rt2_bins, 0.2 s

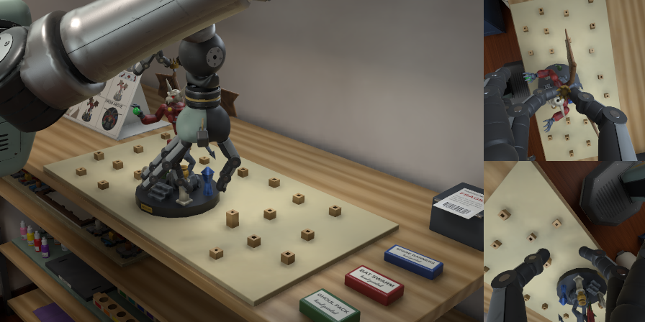R 381 -219 158, -1 0 -100, -82 57 1, 40, tips 0 -30 145, 23 102 129, 0 28 147, -23 102 130. L 505 30 314, 9 34 -94, 97 -26 -1, 11, tips 0 14 144, 23 -78 145, 0 -14 146, -23 -84 143. Base. Camera -264 -1044 638, 61 69 -39, 75 -66 0

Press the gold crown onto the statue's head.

0 128 128 128 128 128 128 175 128 128 128 128 128 128 128 128 128 128 128 128 120 114 118 128 128 129 255 128 128 128 128 128 128 128 128 128 128 128 128 128 128 128
